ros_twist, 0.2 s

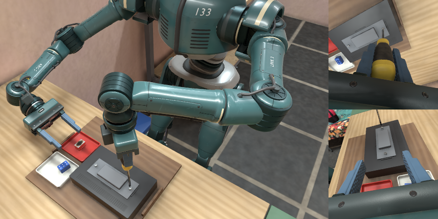R 530 -145 135, 0 93 -37, 100 0 -1, 66. L 523 90 223, 0 0 -100, 63 78 0, 29. Base. Camera 781 375 773, -58 -39 -72, -56 83 0

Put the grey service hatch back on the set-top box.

right_twist: {linear: {x: 0.000, y: 0.000, z: 0.000}, angular: {x: 0.00, y: 0.00, z: 0.00}}
right_gripper: {position: 0.066}
left_twist: {linear: {x: -0.004, y: -0.007, z: 0.004}, angular: {x: 0.00, y: 0.00, z: 1.87}}
left_gripper: {position: 0.000}
cmd_vel: {linear: {x: 0.000, y: 0.000}, angular: {z: 0.00}}
